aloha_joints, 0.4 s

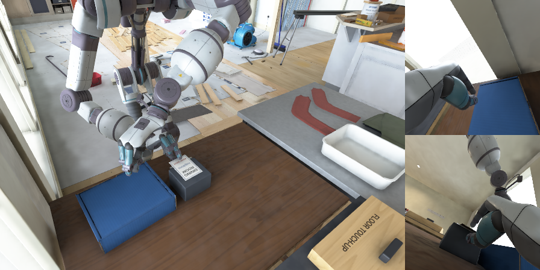R joints 11 24 -23 103 -119 -33 136, 663 -182 75, 96 6 -29, 29 1 96, 10, tips 21 37 153, 24 79 155, 9 55 93. L joints 114 -2 -120 76 49 -13 61, 737 -378 196, 16 -28 -95, -46 83 -32, 0, tips 22 -46 153, 25 -70 155, 8 -54 93. Torso joints 509. Base. Camera 1277 -516 736, -64 47 -61, 58 82 3
[1.993, -0.040, -2.086, 1.328, 0.860, -0.228, 1.058, 0.00, 0.022, -0.046, 0.153, 0.025, -0.070, 0.155, 0.008, -0.054, 0.093, 0.194, 0.426, -0.396, 1.795, -2.086, -0.583, 2.372, 0.08, 0.021, 0.037, 0.153, 0.024, 0.079, 0.155, 0.009, 0.055, 0.093, 0.509, 0.000, 0.000, 0.000]

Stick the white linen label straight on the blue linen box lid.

[2.008, -0.069, -2.128, 1.256, 0.989, -0.140, 0.951, 0.00, 0.022, -0.045, 0.153, 0.025, -0.070, 0.155, 0.008, -0.054, 0.093, 0.195, 0.424, -0.397, 1.793, -2.086, -0.583, 2.371, 0.08, 0.021, 0.037, 0.153, 0.023, 0.079, 0.154, 0.009, 0.055, 0.093, 0.509, 0.000, 0.000, 0.000]
